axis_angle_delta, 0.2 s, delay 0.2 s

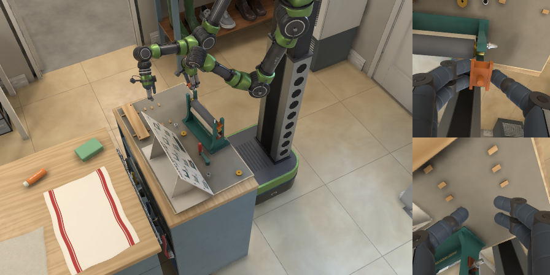R 623 -132 1020, -10 0 -99, -42 -91 5, 31, tips 0 -25 145, 12 24 146, -12 24 146. L 457 -5 1133, 0 -1 -100, 13 -99 1, 20, tips 0 18 145, 12 -19 147, -12 -19 146. Base. Camera 1028 1337 2571, -27 -55 -79, -89 46 -2

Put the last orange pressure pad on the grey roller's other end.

right position: 0.0 0.0 0.0; rotation: -1.00 -0.03 -0.04 0.1; gripper: 3.1; thumb: 0.0 0.0 0.0; index: 0.0 0.0 0.0; middle: 0.0 -0.1 0.0
left position: 0.0 0.1 -1.1; rotation: 0.89 0.22 0.40 1.3; gripper: 0.6; thumb: 0.0 -1.0 -0.3; index: 0.0 1.0 -0.3; middle: 0.0 0.9 -0.3
base: 0.0 0.0 0.0
